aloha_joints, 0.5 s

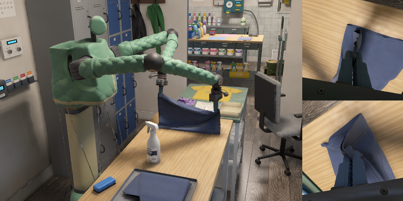R joints 102 8 -124 65 -65 66 66, 952 42 1023, 1 -1 -100, -30 -95 1, 3. L joints 108 45 -116 134 91 -56 85, 541 76 1082, -1 -27 -96, 1 96 -27, 4. Torso joints 782. Base. Camera 1238 -2026 1861, -32 88 -35, 94 33 -3
[1.889, 0.783, -2.025, 2.343, 1.594, -0.979, 1.486, 0.04, 1.781, 0.135, -2.172, 1.140, -1.130, 1.155, 1.161, 0.03, 0.782, 0.000, 0.000, 0.000]

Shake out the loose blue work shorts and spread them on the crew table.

[1.821, 0.992, -2.108, 2.347, 1.538, -0.894, 1.285, 0.00, 1.730, 0.028, -2.201, 1.031, -1.093, 1.132, 1.507, 0.00, 0.782, 0.000, 0.000, 0.000]
